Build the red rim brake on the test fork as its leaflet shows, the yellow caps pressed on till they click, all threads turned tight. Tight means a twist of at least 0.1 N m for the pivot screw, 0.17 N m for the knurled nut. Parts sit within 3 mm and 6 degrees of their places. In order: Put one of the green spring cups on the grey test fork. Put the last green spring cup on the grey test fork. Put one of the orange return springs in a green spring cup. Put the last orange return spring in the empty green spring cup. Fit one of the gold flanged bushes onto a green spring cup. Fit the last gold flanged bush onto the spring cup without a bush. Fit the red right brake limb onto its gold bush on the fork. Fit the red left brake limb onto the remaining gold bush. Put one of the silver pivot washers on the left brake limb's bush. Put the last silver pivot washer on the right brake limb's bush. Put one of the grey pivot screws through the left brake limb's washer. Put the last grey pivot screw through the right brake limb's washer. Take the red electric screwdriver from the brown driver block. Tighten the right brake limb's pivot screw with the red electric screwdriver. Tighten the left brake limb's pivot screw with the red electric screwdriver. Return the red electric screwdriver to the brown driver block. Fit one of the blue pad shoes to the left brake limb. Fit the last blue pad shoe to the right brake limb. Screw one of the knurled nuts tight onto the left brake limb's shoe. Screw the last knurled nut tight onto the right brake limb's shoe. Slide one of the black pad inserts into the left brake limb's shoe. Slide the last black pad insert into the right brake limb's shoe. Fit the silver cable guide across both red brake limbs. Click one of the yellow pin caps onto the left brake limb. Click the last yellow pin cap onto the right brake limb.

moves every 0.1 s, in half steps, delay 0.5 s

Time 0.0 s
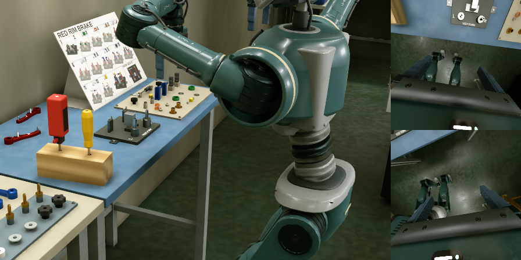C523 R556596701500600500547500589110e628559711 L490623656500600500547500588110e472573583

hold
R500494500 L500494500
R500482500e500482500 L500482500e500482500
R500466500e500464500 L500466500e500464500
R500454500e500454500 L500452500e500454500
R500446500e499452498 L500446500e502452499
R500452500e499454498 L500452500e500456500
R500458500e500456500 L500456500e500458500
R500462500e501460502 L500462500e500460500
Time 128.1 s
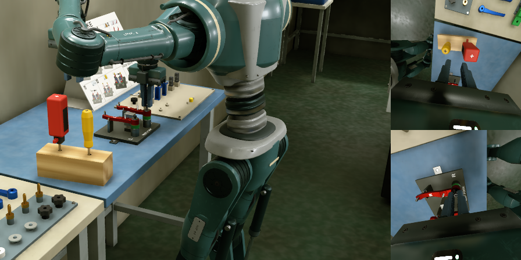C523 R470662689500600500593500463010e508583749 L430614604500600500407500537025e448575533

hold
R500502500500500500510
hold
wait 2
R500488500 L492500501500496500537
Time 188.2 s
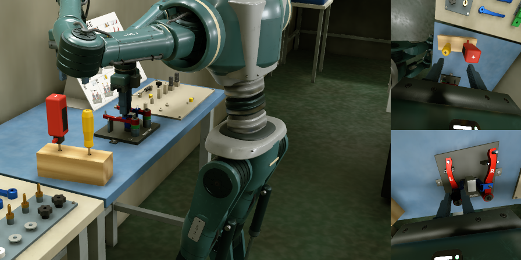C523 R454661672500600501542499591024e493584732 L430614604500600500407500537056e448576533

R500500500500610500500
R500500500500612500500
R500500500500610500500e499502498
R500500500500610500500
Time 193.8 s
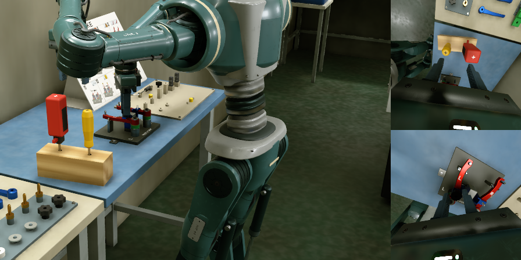C523 R454662672500600500465500594031e493583732 L430614604500600500407500537056e448576533

hold
R500500500500524500500
R500500500500568500500
R500500500500598500500
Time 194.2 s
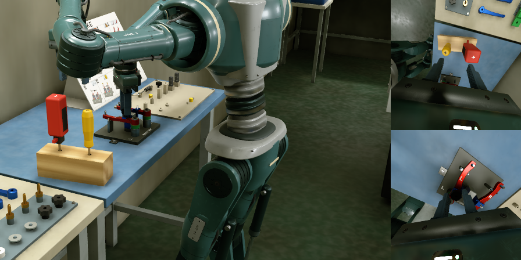C523 R454662672500600500461500592024e493583732 L430614604500600500407500537056e448576533

R500500500500606500500
R500500500500608500500e500500500
R500500500500608500500
R500500500500608500500
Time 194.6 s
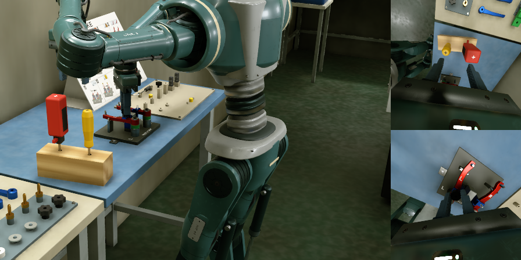C523 R454662672500600500467500594024e493583732 L430614604500600500407500537056e448576533

R501500502500608500500
R501500502502610499500
R500500500502610499500
R500500500502608499500
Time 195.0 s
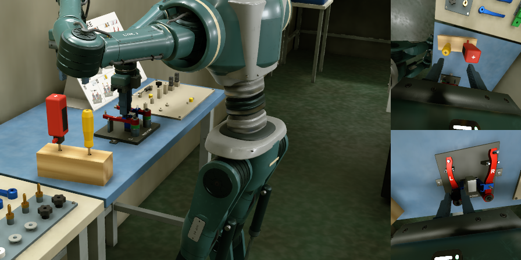C523 R454662672500600500541500591024e493584732 L430614604500600500407500537056e448576533

R501500502500608500500
R501502502500608500500
R501502502500610500500
R500500500502608499500
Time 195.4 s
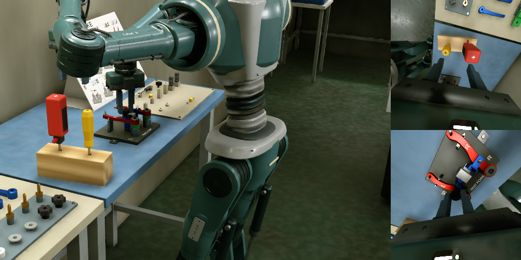C523 R454662672500600500594500534024e493586732 L430614604500600500407500537056e448576533

R500500500502608499500
R502500499502606499500
R502500499500608500500
R500500500500608500500e500504500
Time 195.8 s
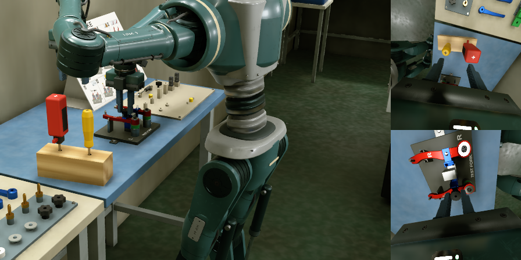C523 R454662672500600500589500455024e494588733 L430614604500600500407500537056e448576533

R500500500500608500500
R502500499502610499500
R500500500500608500500
R500500500500608500500
